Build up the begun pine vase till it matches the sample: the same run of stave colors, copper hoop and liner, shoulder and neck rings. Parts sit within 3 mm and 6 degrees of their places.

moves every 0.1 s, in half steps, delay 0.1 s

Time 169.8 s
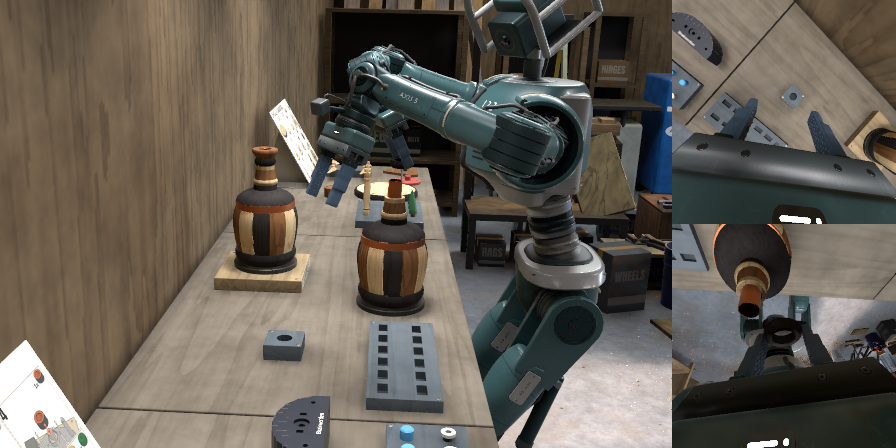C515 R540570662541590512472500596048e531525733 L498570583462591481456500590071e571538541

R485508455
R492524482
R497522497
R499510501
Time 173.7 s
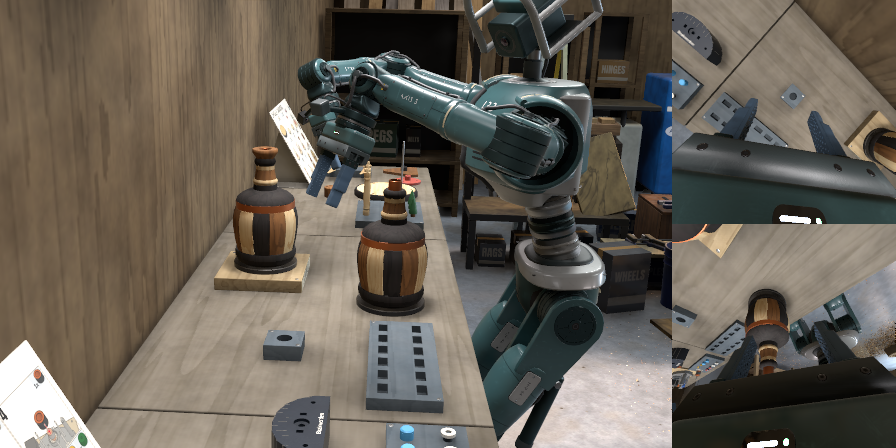C515 R509578692535590476557500582081e538530762 L498570583462591481456500590071e571538541

R432554587501578501500
R430556588500578500500
R430560588500576500500e531522546
R430562585500576500500e529520539
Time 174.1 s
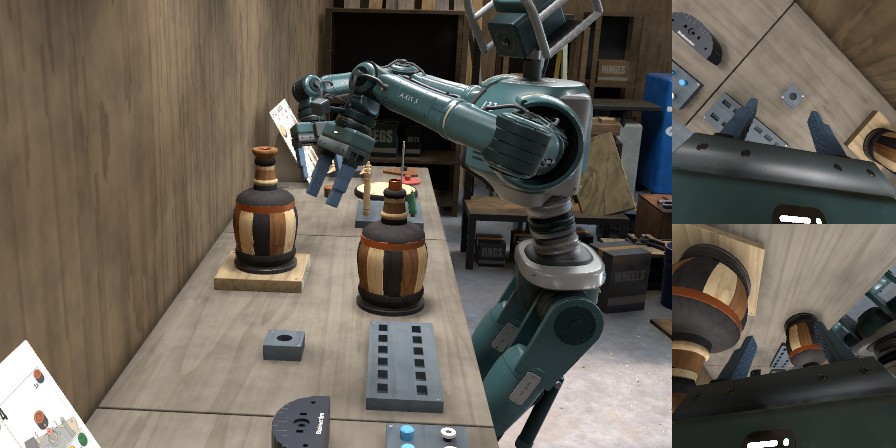C515 R494590711517590461592500538081e545536776 L498570583462591481456500590071e571538541

R432564587501576501500e525520532
R432566587501576501500e522524526
R434568587501576501500e517520519
R436572585501576501500
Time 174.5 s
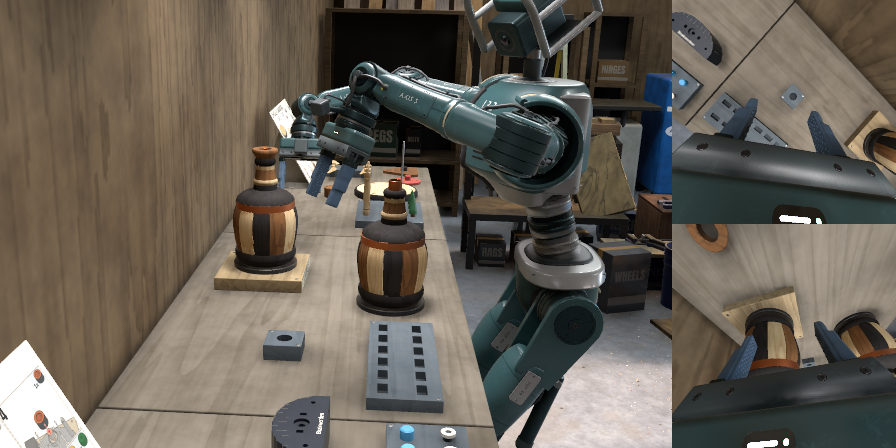C515 R479603729493591458599500484081e550541783 L498570583462591481456500590071e571538541

R437576584500570500500
R440580581500562500500
R447584574501548501500
R456588561501530501500
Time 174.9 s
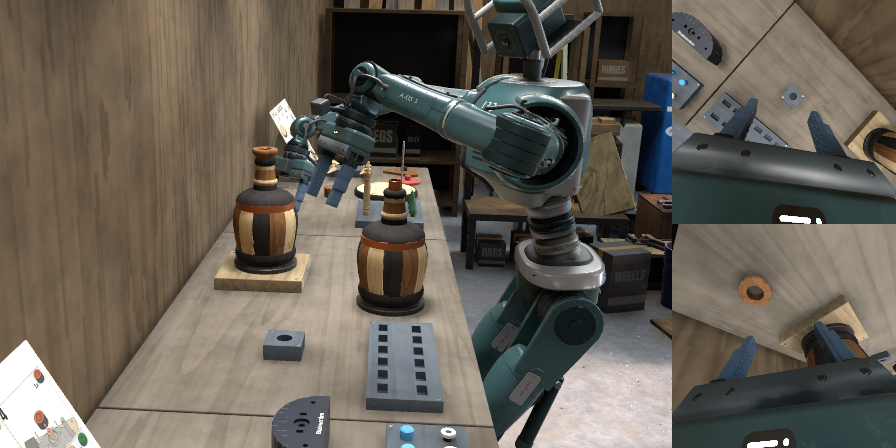C515 R466619746475591466579499439081e550547784 L498570583462591481456500590071e571538541

R470582540501516501500
R485564519
R494538503
R499518499
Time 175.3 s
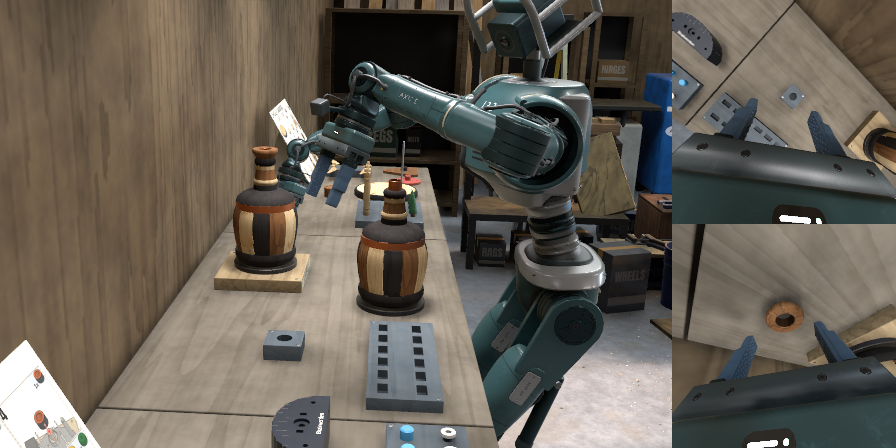C515 R461635754471591469572500431081e547556779 L498570583462591481456500590071e571538541

R499506499
hold
hold
R498512490
R495524482
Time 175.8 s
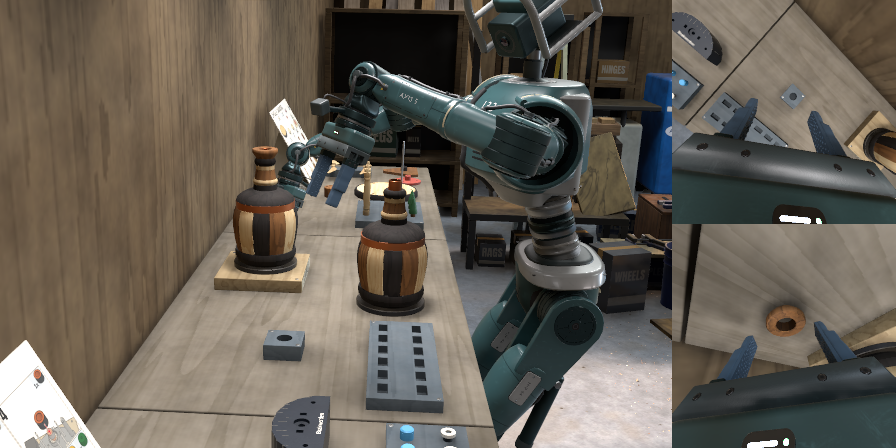C515 R461636753471591469573500431081e546558779 L498570583462591481456500590071e571538541

R495532485
R498532496500500500460
R501522501500502500460
R500508500500500500460
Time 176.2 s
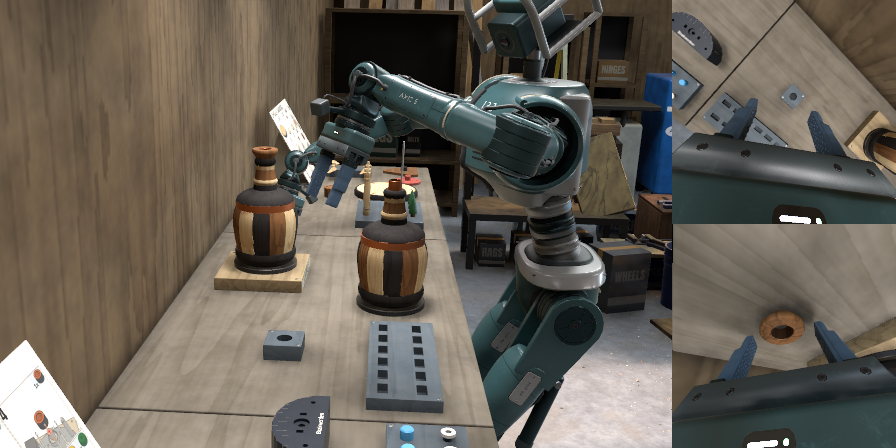C515 R460642751471591469573500431078e545562776 L498570583462591481456500590071e571538541

R499500499500500500460
R500500500500500500460
R500500500500500500490
R500496500500500500490
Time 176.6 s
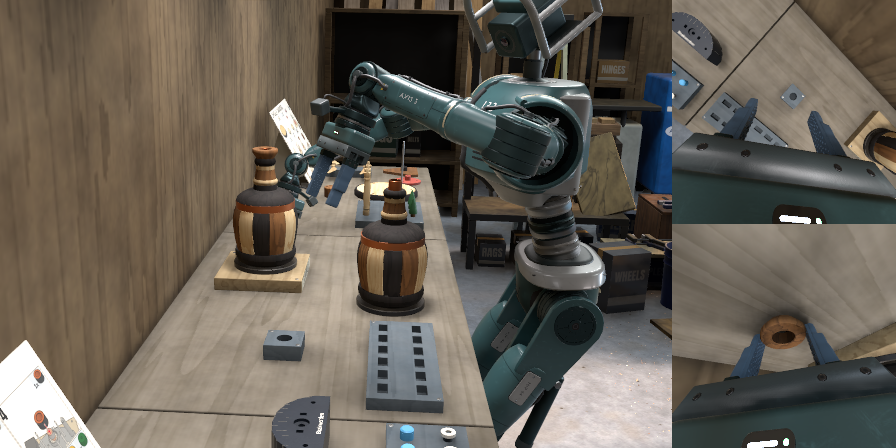C515 R460643751471591469572500431057e545562776 L498570583462591481456500590071e571538541

R503476497500500500490
R505450491
R519424471e518438528
R535412451500498500500e524426533
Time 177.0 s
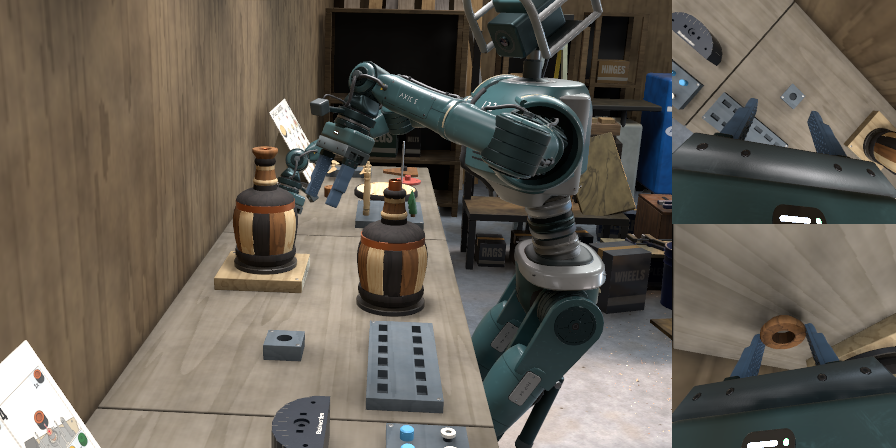C515 R460638750471591469572500431057e546559778 L498570583462591481456500590071e571538541

R549410434e525428529
R556416424499496499500e527434523
R559420418499494499500e520440514
R561422415499494499500e520440508
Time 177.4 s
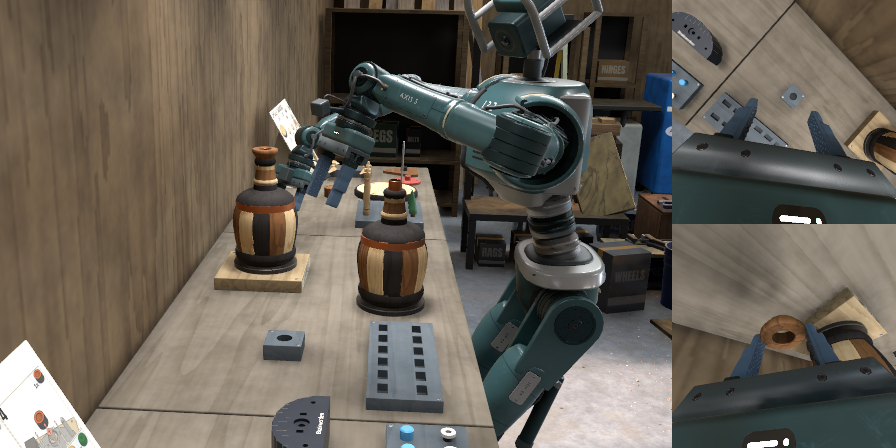C515 R470620738470590469573501432057e551544784 L498570583462591481456500590071e571538541

R563426413499494499500
R564430412499494499500
R566432411499494499500
R566434411500494500500
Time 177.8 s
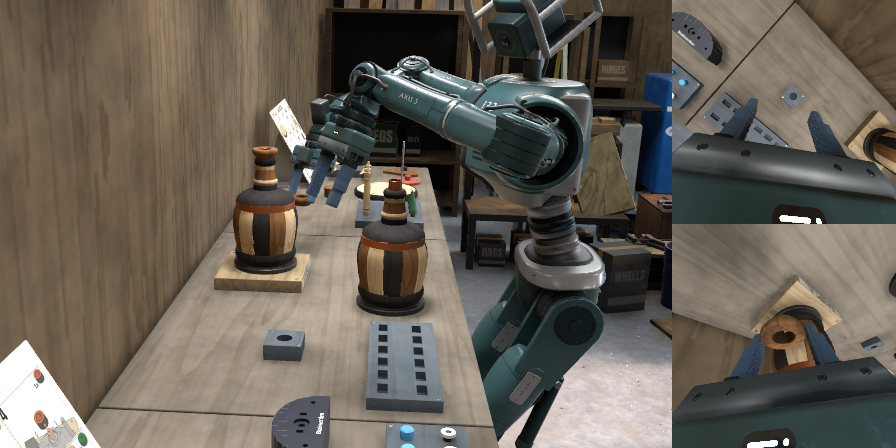C515 R483604720472590468576500435057e554532784 L498570583462591481456500590071e571538541

R567434409500494500500
R565436408499494499500e494448469
R567438409499494499500
R567440409500494500500
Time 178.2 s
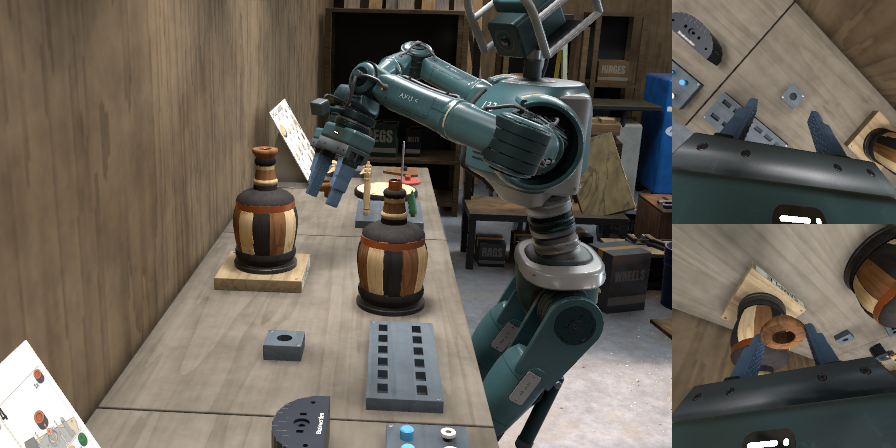C515 R497591702473590467578501438057e554522780 L498570583462591481456500590071e571538541

R568442408500494500500
R568444408499494499500
R570446406499494499500e490446438
R570448406500494500500e492444429
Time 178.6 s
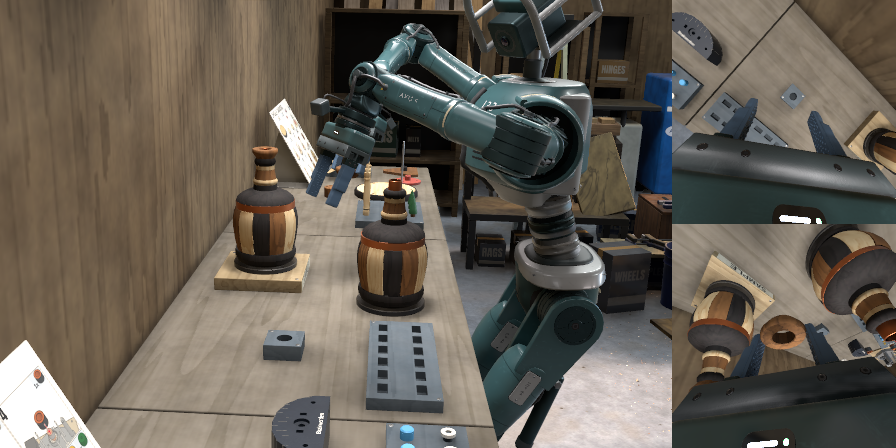C515 R512578683474590466581501441057e552511770 L498570583462591481456500590071e571538541

R570450403500494500500e495446424
R571458405e498452421
R561470415499498499500e502460425
R552486431
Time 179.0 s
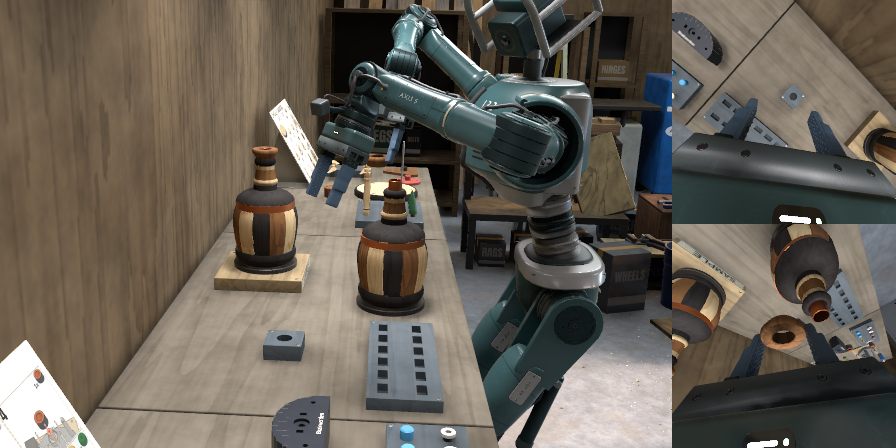C515 R527568663476591466583501444057e551500754 L498570583462591481456500590071e571537541

R531506458
R512520481
R503520494
R501512499
